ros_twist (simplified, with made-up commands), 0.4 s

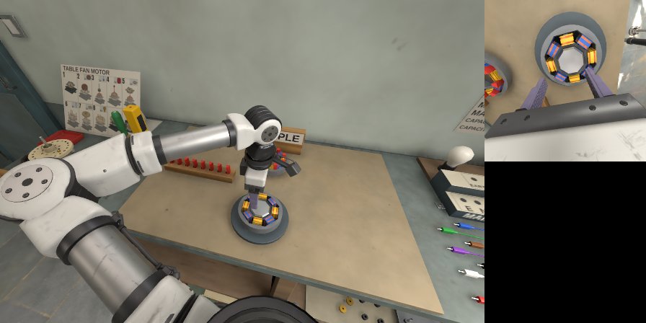R 604 67 107, 1 0 -100, -100 -1 -1, 74. Base. Head 14 43. Camera 251 20 552, 71 18 -68, 24 -97 0

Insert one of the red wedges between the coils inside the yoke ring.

twist: {linear: {x: 0.176, y: 0.177, z: 0.024}, angular: {x: 0.02, y: -0.01, z: -0.04}}
gripper: {position: 0.030}
cmd_vel: {linear: {x: 0.000, y: 0.000}, angular: {z: 0.000}}
head: {pan: 0.00, tilt: 0.00}
